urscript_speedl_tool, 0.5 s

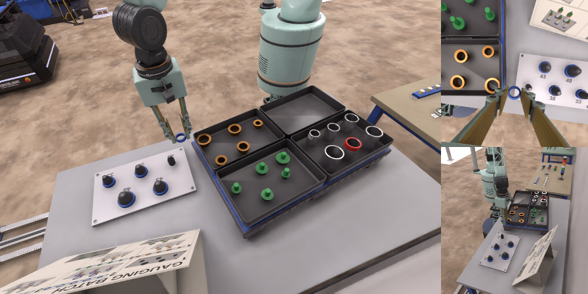R -178 500 487, 2 100 1, -94 2 -33, 37. Base. Camera 666, -6 77 64, 100 7 0

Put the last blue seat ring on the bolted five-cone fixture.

speedl(in_tool([-0.010, 0.109, 0.103, 0.00, 0.00, 0.00]), a=5)
rq_move(254)
set_base([0.000, 0.000, 0.000])
